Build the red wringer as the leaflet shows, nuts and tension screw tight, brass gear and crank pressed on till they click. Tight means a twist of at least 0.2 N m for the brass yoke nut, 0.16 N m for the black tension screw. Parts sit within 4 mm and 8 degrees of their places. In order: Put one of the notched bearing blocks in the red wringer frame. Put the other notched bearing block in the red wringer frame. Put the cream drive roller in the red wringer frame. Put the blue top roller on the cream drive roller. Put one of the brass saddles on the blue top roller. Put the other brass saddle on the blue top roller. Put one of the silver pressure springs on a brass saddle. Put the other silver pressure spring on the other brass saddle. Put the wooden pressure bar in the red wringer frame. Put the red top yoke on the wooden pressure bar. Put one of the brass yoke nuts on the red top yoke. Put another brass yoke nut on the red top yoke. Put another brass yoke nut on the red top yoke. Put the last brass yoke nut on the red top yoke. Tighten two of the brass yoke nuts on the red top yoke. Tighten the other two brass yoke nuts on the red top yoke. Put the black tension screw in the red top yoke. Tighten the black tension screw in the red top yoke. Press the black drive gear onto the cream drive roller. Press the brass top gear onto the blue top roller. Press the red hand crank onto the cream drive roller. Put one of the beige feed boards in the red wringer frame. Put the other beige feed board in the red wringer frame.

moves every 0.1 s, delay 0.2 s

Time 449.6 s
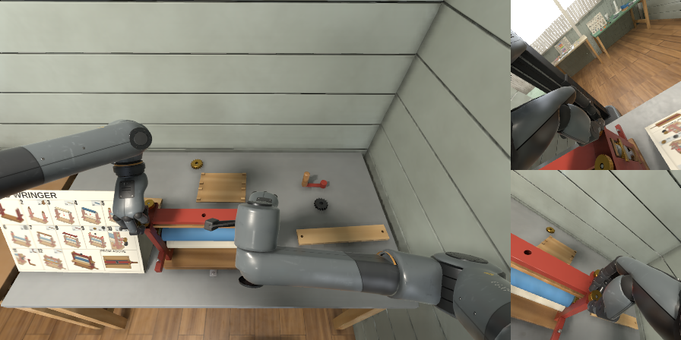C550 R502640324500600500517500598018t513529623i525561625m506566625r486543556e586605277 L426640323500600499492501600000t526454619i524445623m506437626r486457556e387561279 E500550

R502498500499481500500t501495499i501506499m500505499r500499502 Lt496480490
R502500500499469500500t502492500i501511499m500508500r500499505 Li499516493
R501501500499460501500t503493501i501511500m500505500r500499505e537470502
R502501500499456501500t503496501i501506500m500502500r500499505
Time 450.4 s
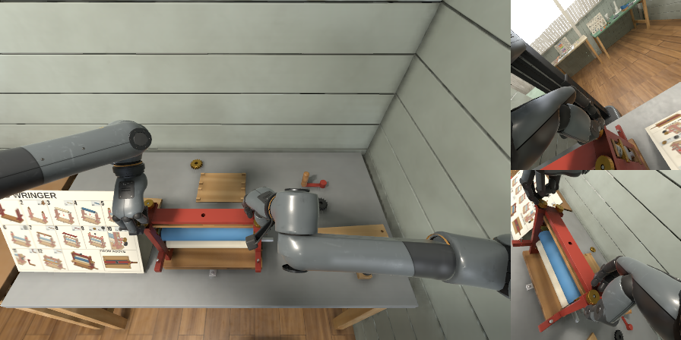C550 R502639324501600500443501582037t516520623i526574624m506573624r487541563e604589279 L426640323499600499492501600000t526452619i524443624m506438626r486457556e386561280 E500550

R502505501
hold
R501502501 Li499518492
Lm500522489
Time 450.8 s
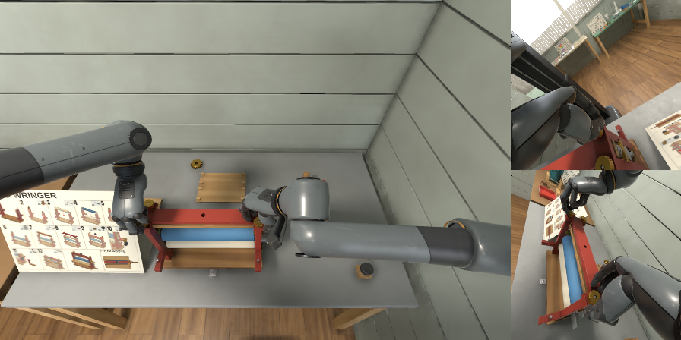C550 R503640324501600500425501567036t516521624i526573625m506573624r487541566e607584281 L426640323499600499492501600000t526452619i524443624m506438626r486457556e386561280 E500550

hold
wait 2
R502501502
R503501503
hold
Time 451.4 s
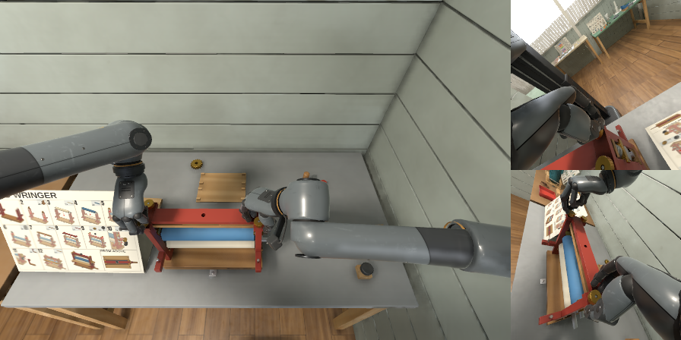C550 R502640324500600500425500567036t516521624i526573625m506573624r487541566e607584281 L426640323499600499492501600000t526452619i524443624m506438626r486457556e386561280 E500550

hold
R501501503
Rt500503500i500496500m500498500
R502501502t500506500i499494500m500495500
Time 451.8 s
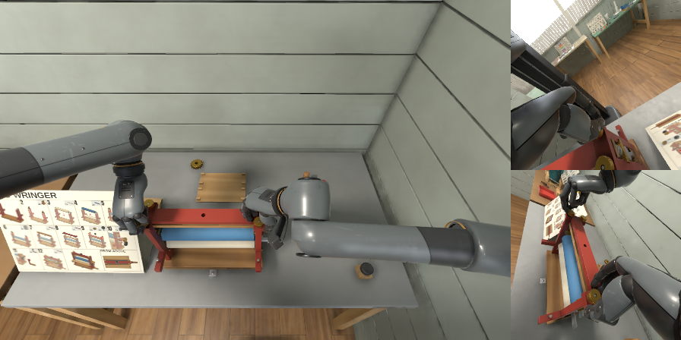C550 R503640324500600500426500567036t516521624i526573625m506573624r487541566e607584281 L426640323499600499492501600000t526452619i524443624m506438626r486457556e386561280 E500550

hold
Rt500505500i499494500m500495500
Rt500504500i499494500m500495500
Rt500504500i499494500m500495500
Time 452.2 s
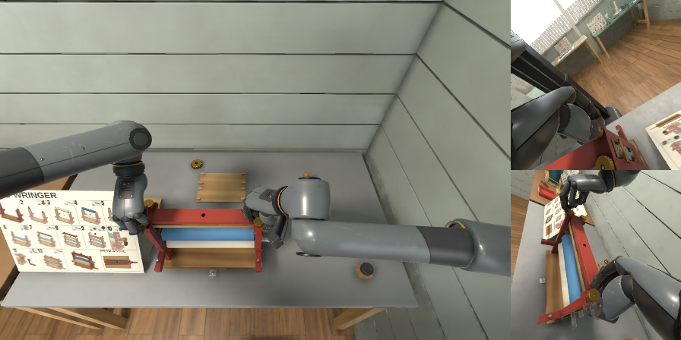C550 R503640324500600500425500567025t516526624i525567625m506568624r487541566e607583281 L426640323499600499492501600000t526452619i524443624m506438626r486457556e386561280 E500550

Rt500499500i500498500m500495500
Rm500495500
Rt502514496i499491497m500495498r500500499
Rt503528491i499484495m500489495r500500497
Rt505537484i498480492m500484491
Rt503529489i499484494m500488494r500500497
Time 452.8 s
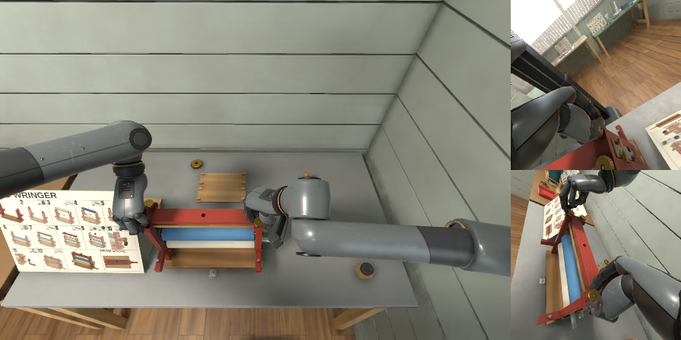C550 R503640324500600500425500567018t517528624i525563625m506563625r487541566e607583281 L426640323499600499492501600000t526452619i524443624m506438626r486457556e386561280 E500550

R501501502500501500500t502524491i499486495m500489495r500500497
R501501502500509500500t503527489i499484494m500488494
R501501502500516500500t503531487i499482493m500486493r500500497 Lm500522489
R501501502500519500500t504532486m500485493r500500497e492515496
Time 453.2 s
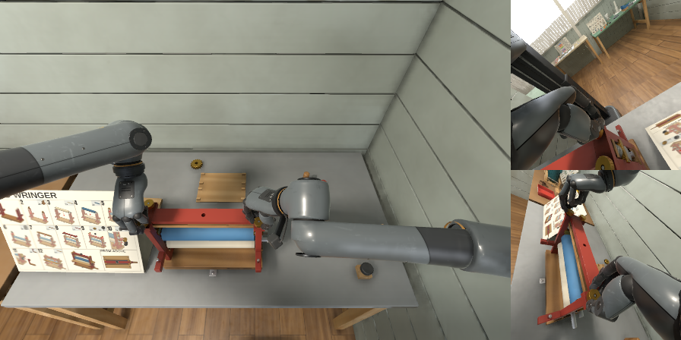C550 R503640324500600500427500569016t517530623i525562625m506562624r487541562e607584281 L426640323499600499492501600000t526452619i524443624m506438626r486457556e386561280 E500550

R501501502500520500500
R502501502500521500500t506526491i499486495m500488495r500501497 Lt496480489
R502501503500520500500t507524492i499487496m500489495
R502501503500520500500
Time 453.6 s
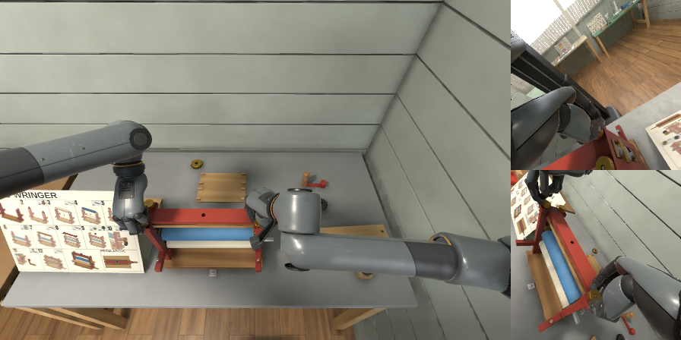C550 R503641324500600500450500587015t513530623i525561624m506563624r487541559e604590279 L426640323499600499492501600000t526452619i524443624m506439626r486457556e386561280 E500550

R502501503500520500500t508526490i499486495m500488494r500501499
R501501503500520500500t508530488i499484494m500487494e483514501
R502501503500520500500t509533486i499483493m500485493
R502501503500521499500t509534485i499483493
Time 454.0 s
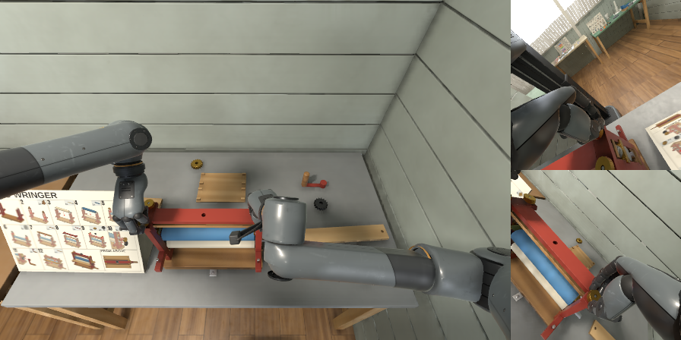C550 R503641325500600500483500598015t513530623i525561625m506562624r486542557e595599277 L426640323499600499492501600000t526452619i524443624m506439626r486457556e386561280 E500550

R502501503500521499500t510534485
R502501503500520500500
R503501503500519500500e481509501
R503501502500512500500t513535485m500484493
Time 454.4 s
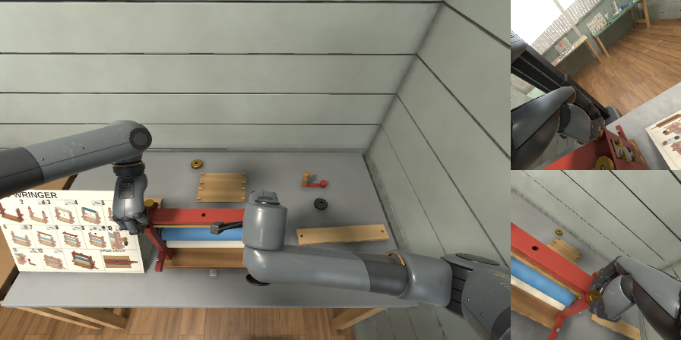C550 R502641325500600500513500599015t511530623i525559624m506563624r486542556e587606277 L426640323500600499492501600000t526452619i524443624m506439626r486457556e387561280 E500550

hold
hold
Rt511527490i499488495m500487494
R503500502t504510498i500496499m500496499
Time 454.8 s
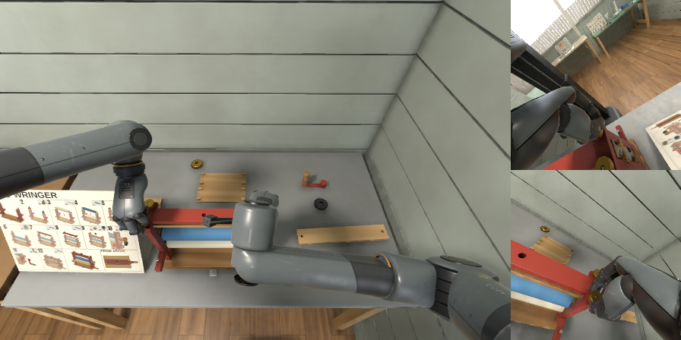C550 R502641325500600500523500597015t511530623i525559624m506563624r486542556e584607277 L426640323500600499492501600000t526452619i524443624m506439626r486457556e387561280 E500550

R503497502t499500500i500501500m500501500
R503495502499499500500t500499500i500501500m500501500
R503495502500491500500t500499500i500502500m500501500
R503497501500481500500t500499499i500501499m500502499
R502500500499469500500t501496500i501506500m500506500r500499502
